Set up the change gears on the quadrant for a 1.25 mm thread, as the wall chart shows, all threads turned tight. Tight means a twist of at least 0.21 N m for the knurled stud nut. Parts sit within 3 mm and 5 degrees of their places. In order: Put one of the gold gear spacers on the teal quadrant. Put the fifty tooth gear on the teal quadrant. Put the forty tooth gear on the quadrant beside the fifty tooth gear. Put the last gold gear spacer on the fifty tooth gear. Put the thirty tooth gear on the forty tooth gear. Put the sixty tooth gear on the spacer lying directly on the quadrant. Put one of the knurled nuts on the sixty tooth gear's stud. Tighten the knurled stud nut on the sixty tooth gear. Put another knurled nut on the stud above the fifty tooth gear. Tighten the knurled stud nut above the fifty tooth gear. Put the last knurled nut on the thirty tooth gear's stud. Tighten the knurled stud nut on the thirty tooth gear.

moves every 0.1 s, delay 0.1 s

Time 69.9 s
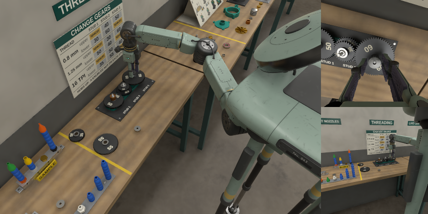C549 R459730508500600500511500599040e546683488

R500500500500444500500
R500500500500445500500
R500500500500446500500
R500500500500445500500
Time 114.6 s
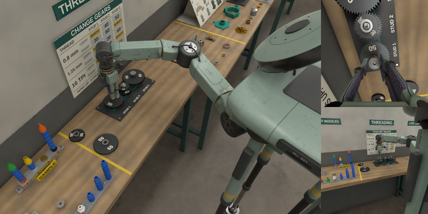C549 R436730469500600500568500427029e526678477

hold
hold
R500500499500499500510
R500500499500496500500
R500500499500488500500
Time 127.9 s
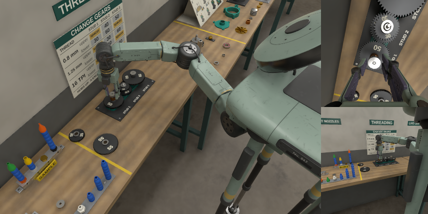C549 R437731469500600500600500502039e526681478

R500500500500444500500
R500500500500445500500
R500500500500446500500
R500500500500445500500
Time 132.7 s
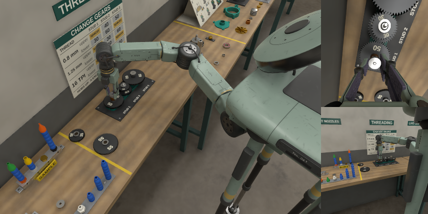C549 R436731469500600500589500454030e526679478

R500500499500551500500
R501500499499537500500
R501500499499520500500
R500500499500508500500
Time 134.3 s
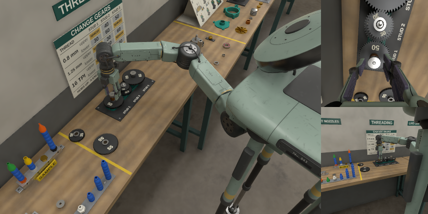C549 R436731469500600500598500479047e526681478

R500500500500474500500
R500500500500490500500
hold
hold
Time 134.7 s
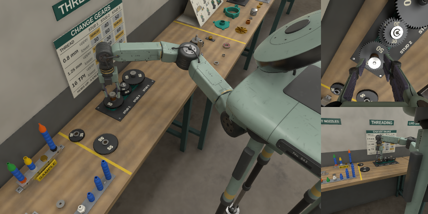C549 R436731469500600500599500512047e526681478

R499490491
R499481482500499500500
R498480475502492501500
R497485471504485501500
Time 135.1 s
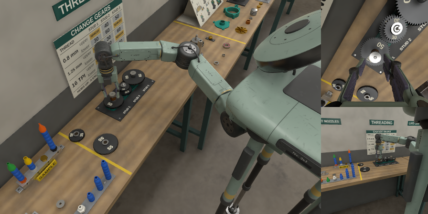C549 R436727465500600500599500512047e525679477

R496488464504482501500
R495488457504481501500
R493489452504482501500
R491491451503482502500
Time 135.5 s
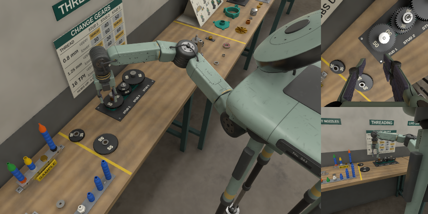C549 R435720447497600507592500540047e520674472

R489493451503482502500
R488495455503482502500
R487497459502482503500e482501484
R487498459502481504500e483501484
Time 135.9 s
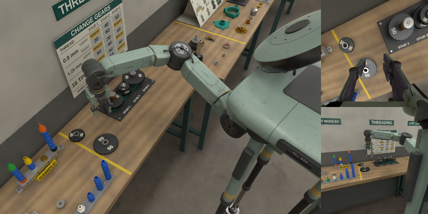C549 R431717429492599510579500561047e513672466

R486499458502481504500e482501482
R485499456502482504500
R483499455502482504500
R483500456503481504500
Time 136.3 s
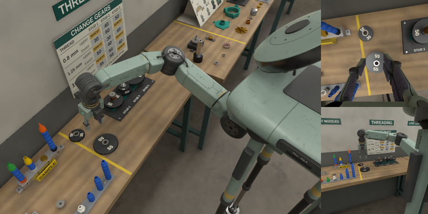C549 R425717410484598510559502581047e506672458

R483501457503481504500
R483502456502481504500
R484502456502482504500
R485503457501482504500
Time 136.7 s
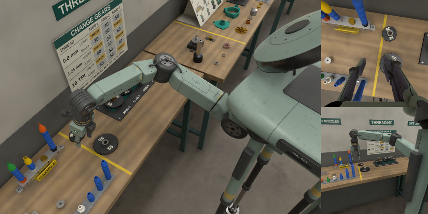C549 R418717390476597508534501594047e498672446

R484504454500481504500
R482505451500482504500
R483506450500482505500
R485506452500482505500
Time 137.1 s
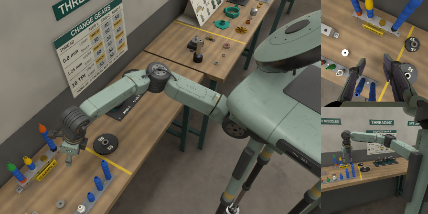C549 R411719370470595502507500600047e491674434

R486507458499482505500
R487508461499481505500
R488510464499482505500
R490513469499486504500
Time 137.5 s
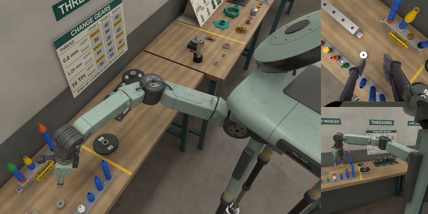C549 R404722349464593491475500597047e486679420

R492522476499492502500
R495528484500497501500
R497524492
R499513498
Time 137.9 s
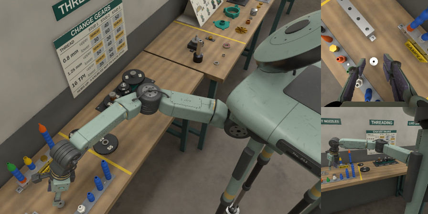C549 R401732339463592486465500594047e484685415

R500505500
R500502500
hold
hold
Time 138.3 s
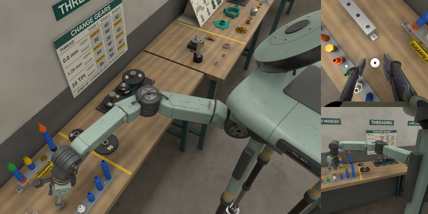C549 R401735339462592486465500594047e484686415

hold
R500510501
R500520501
R499523501
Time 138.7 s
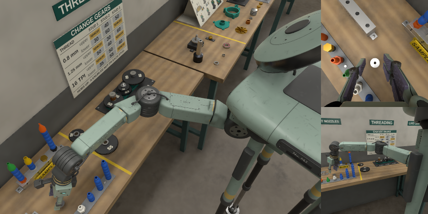C549 R401739339462592486465500594047e484688415

R500520501
R500514501
R500508501
R500504500
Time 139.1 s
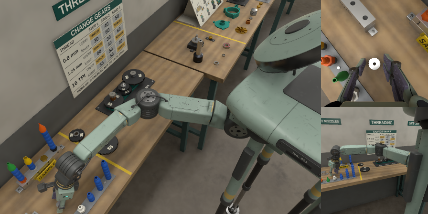C549 R401745340462592486465500594047e484691416

hold
hold
R500500500500500500470
hold
hold
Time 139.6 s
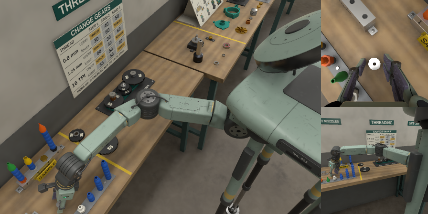C549 R401746339462592486465500594046e484691416

hold
hold
hold
hold
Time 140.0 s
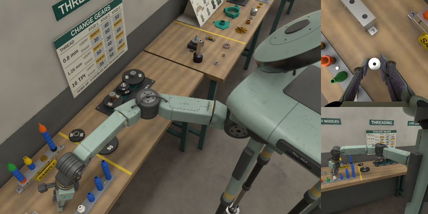C549 R401746340462592486465500594030e484691416

hold
hold
hold
R503488506
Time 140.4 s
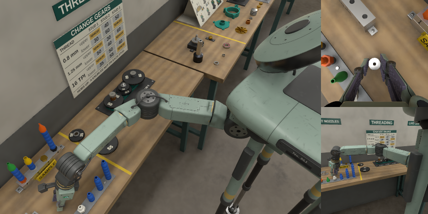C549 R401746340462592486465500594029e484691416

R506476514
R510468525499504500500
R514467535500508500500e510483531
R516470543500508499500e513485536
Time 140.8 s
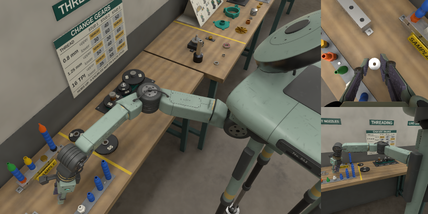C549 R404735348461591487469500595029e487685427

R517475545500506499500
R517480547500505499500
R517484549500505499500
R517486551500506499500
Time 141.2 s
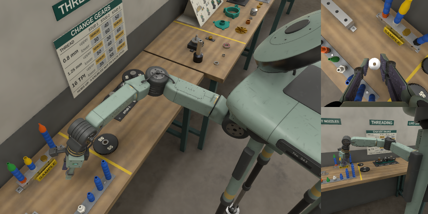C549 R411725367461591491478500598029e495679444

R516488551500508500500
R516489553500510500500
R517491552500509499500
R517491552500509499500
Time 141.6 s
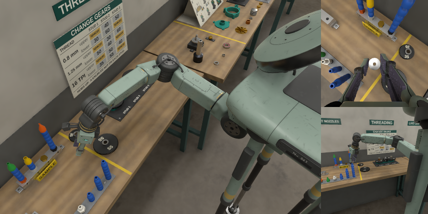C549 R418720390459591496490500599029e506676460

R516492551501509499500
R516493551501508499500
R516493552500508500500e529503525
R516494551500508500500e530503523
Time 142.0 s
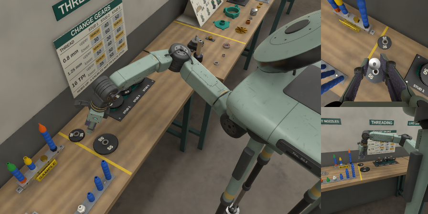C549 R425716413460592501502500600029e519676472

R516494552500508500500
R516494552500508499500
R516494552500508499500
R516494552501509500500
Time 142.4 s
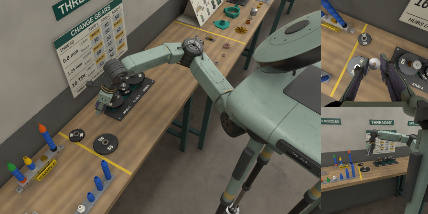C549 R431714433460592505513501599029e529676479

R517494553501510500500
R516495551500510500500
R516496552500510500500
R516496551500507500500
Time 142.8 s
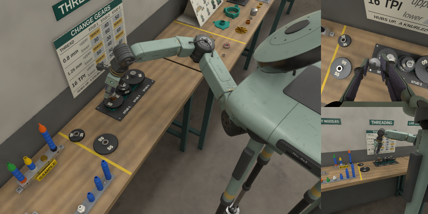C549 R439711459461592511529501596029e545676486

R517497551500504500500
R517503550500504500500
R515510547501505500500
R511521534501504500500e514515506
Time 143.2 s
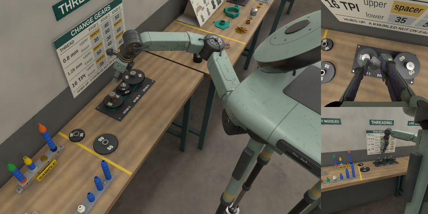C549 R446712481462592514536501593029e556678489

R506527518
R502522507500501500500
R501511502
R500505499
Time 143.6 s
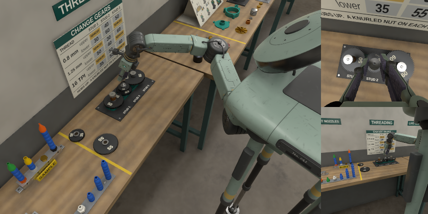C549 R448721489463592515539501592029e558684491

hold
hold
R500500500
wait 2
R500505500
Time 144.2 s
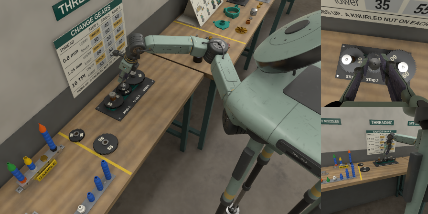C549 R448722488463592515539501592029e558684491

R500510500
R500511500
R500509500
R500507500
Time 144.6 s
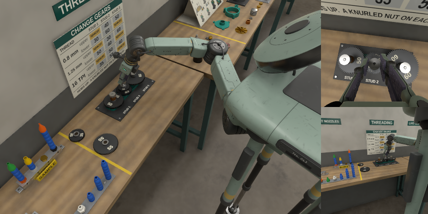C549 R448725488463592515539501592029e559686491

R500506500
R500504499
hold
R500501500500500499500
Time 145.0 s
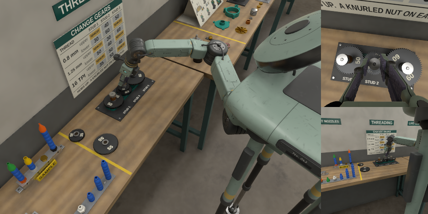C549 R448728488463591515539500592029e559687491

hold
hold
R500501500500500499512
hold
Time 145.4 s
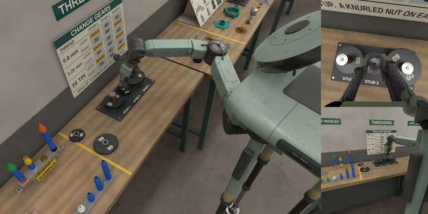C549 R448728488463592515539500592029e559687491

R500501499499500497500
R500500500498500495500
R500501501496500490500
R501503500493500485500
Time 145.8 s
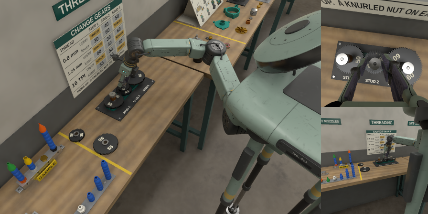C549 R448728488469594513539500592042e554685490

R500503499492500482500
R500503500493497483500
R500502500497479489497
R501500500499460494500
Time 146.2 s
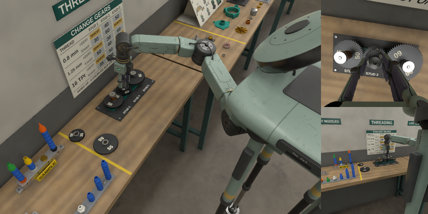C549 R448730488493600502533500594042e541683486

R501500501500452497500
R499500501500450498500
R499500500501449498500
R499500499501449498500
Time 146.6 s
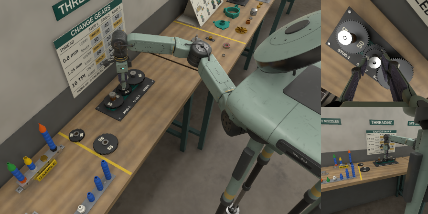C549 R448730489497600499472500596039e539684485

R500500500501450499500
R500500500502450499500
R500500500502449499500
R499500500501450499500
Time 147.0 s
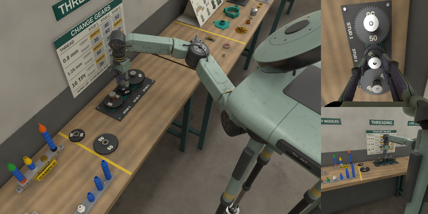C549 R448730488500600500409500541039e537685485

R500500500500450500500
R500500500500450500500
R500500500500449500500
R500500500500450500500e499506501
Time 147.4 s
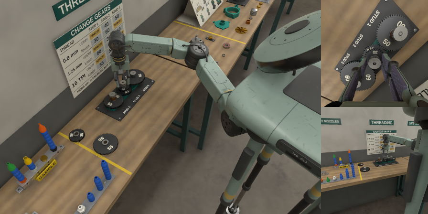C549 R448730488500600500403500476039e537685485

R500500500500450500500
R500500500500454499480
R500500500500471499500
R500500500500492500500
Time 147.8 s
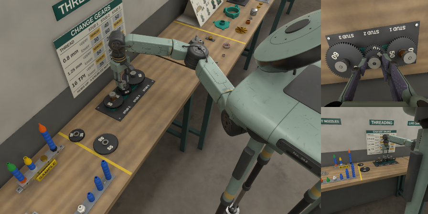C549 R448730488500600500449500414035e536687485

R500500500500510500500
R500500500500522500500
R500500500500537500500
R500500500500550501500
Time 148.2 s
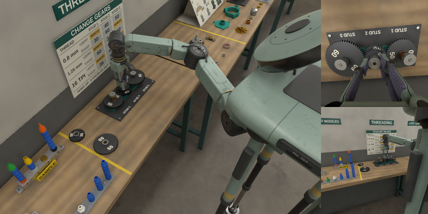C549 R448730488500600500438500421030e536687485

R500500500500554501500
R500500500500555500500
R500500500500556500500
R500500500500555500500
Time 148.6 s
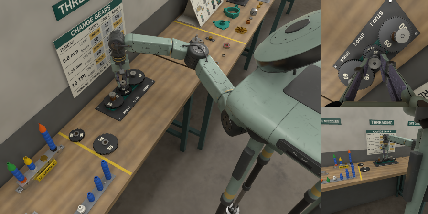C549 R448730488500600500400500498029e536685485

R500500500500555500500
R500500500501556500500e501501500
R500500500501555500500
R500500500500554501500
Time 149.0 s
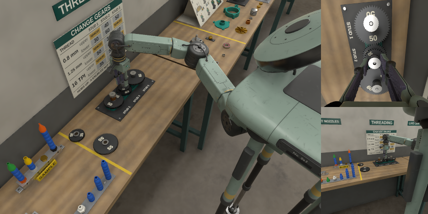C549 R448730488500600500425500566029e536685484

R501500500500555501500
R501500500501555500500
R501500500501556499500
R500500500500554500500
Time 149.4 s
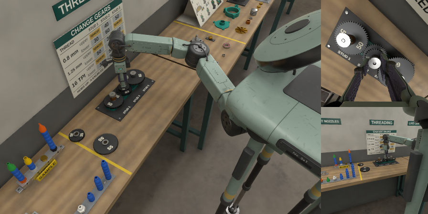C549 R448730488500600500508500600029e537683485

R501500500500555500500
R501500500500556500500
R501500500500556500500
R501500499500555500500
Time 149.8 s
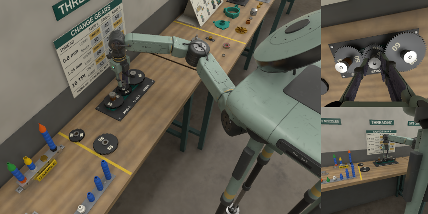C549 R448730489500600500579500562029e537681484

R501500499500555500500
R501500499500555500500
R500500500500556500500
R500500500500556500500e499499499
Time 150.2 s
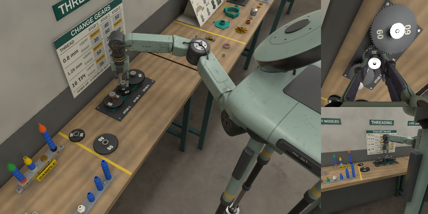C549 R448730489500600500599500484029e537679484

R500500499500555500500
R500500499500551500500
R500500499500532500500
R500500500500512500500
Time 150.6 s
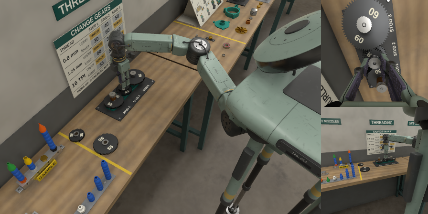C549 R448730489500600500560500420029e537678483

hold
hold
R500500499500499500510
R500500499500497500500
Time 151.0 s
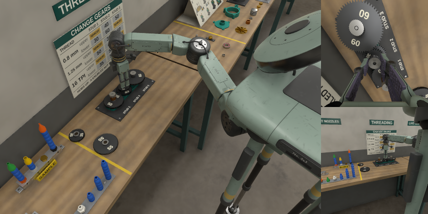C549 R448730489500600500556500417029e537678483

R500500500500489500500
R500500501500478500500
R500500500500463500500
R500500500500452500500
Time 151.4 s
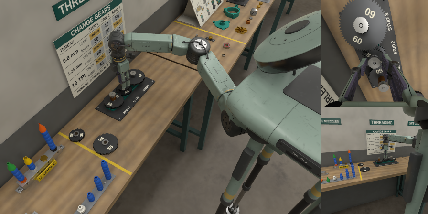C549 R448730488500600500570500429040e537678484

R500500500500447500500
R500500500500444500500
R500500500500444500500
R500500500500446500500
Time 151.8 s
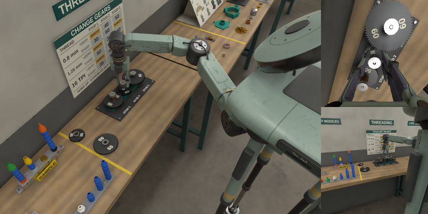C549 R448730488500600500600500508040e537681484

R500500500500444499500
R500500500500446499500
R500501500500446500500
R500501500500445500500
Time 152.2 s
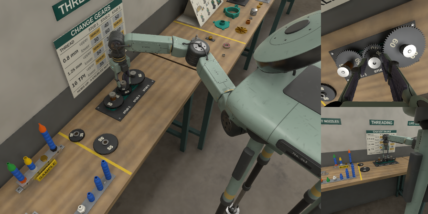C549 R448730488500600500569500572040e537682484

R500500500500445500500
R500499500500446500500
R500500500500446500500
R500500500500445499500
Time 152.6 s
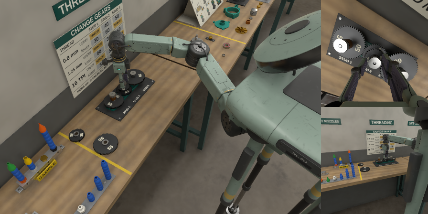C549 R448730488500600500484500599040e537683484

R500500500500444499500e497506500
R500500500500444500500
R500501500499445500500
R500500500500445500500
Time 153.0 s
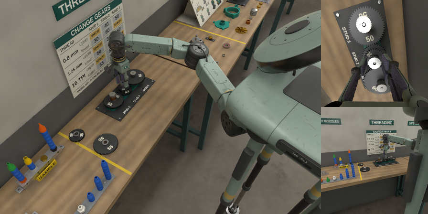C549 R448730488500600500422500563040e537685485

R500500500500444500500
R500500500500444500500
R500500500500446499500
R500500500500446499500
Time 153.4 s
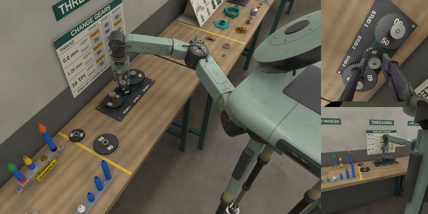C549 R448730488500600500401500484040e537686485

R500500500500446500500
R500500500500449500479
R500500500500468500500
R500500500500492500500
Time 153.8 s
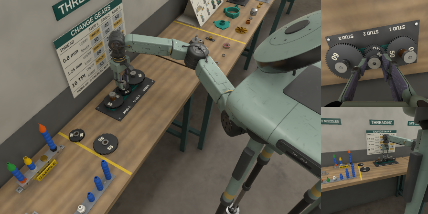C549 R448730488500600500448500415038e536686485

R500500500500510500500
R500500500500522500500
R500500500500537500500
R500500500500549500500e500501500
